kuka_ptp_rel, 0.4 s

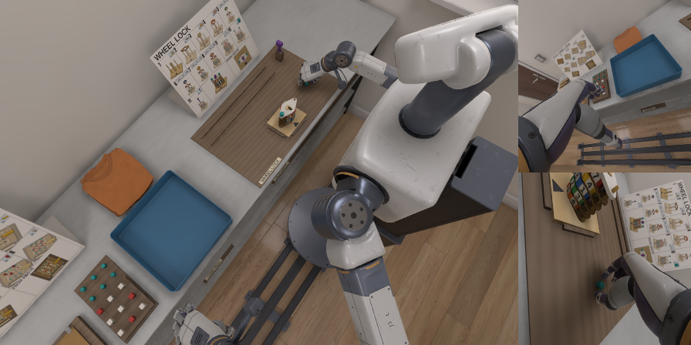R joints -14 32 4 116 -137 62 137, 438 -319 864, 21 -22 -95, 70 72 -1, 17, tips 15 24 124, 15 69 126, 7 44 74, -10 40 66, -22 39 60. L joints 106 147 -81 126 95 -75 -9, 179 568 1148, 0 0 -100, -97 -23 0, 96, tips 15 12 123, 21 -106 124, 4 -106 125, -13 -107 122, -28 -104 102. Torso joints 795. Base. Camera 126 401 1880, 22 -25 -94, -81 -59 -3

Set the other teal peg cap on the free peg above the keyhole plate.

R: PTP_REL {A1 -7.27, A2 -14.57, A3 1.27, A4 2.85, A5 -20.85, A6 -14.53, A7 -12.28}
R: GRIP(17.8)
L: PTP_REL {A1 -0.02, A2 -0.07, A3 -0.04, A4 0.01, A5 -0.05, A6 0.03, A7 0.07}
